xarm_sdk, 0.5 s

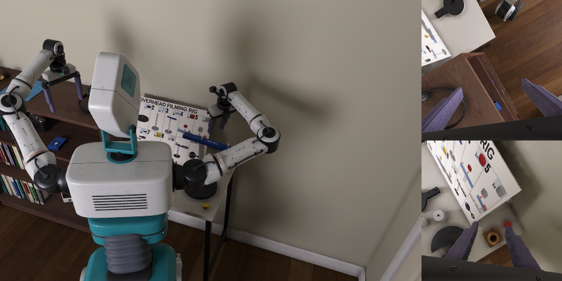R 504 -368 948, 25 13 -96, 48 -88 0, 58. L 529 300 1088, 0 0 -100, -71 70 0, 128. Base. Camera -838 -190 1929, 78 -9 -61, -9 -100 4
right.set_servo_cartesian([503.9, -368.2, 947.9, 179.8, -16.5, 28.5])
right.set_gripper_position(387)
left.set_servo_cartesian([529.4, 300.2, 1087.9, -179.9, 0.1, -134.6])
left.set_gripper_position(850)
base.move(0.0, 0.0, 0.0)

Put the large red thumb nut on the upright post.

right.set_servo_cartesian([509.3, -405.6, 853.3, 180.0, -18.3, 20.4])
left.set_servo_cartesian([529.4, 300.2, 1088.1, -179.9, 0.3, -134.7])
base.move(-0.1, 0.0, 0.0)
